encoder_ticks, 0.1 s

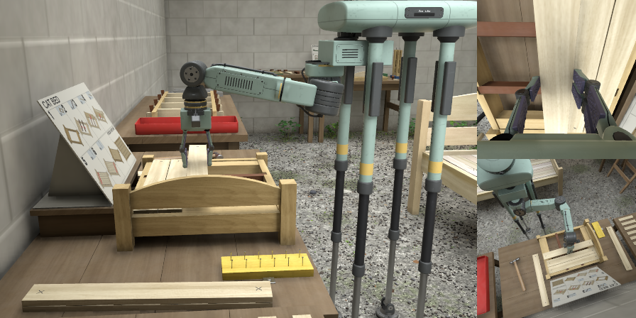R joints -81 94 80 92 -94 -100 78, 669 311 142, 0 0 -100, 100 0 0, 56. Torso joints 595. Base. Camera 647 1586 489, -7 -96 -26, -100 8 -1
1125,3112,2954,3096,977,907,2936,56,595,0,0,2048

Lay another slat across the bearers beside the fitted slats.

1123,3112,2957,3089,982,910,2945,45,595,0,0,2048
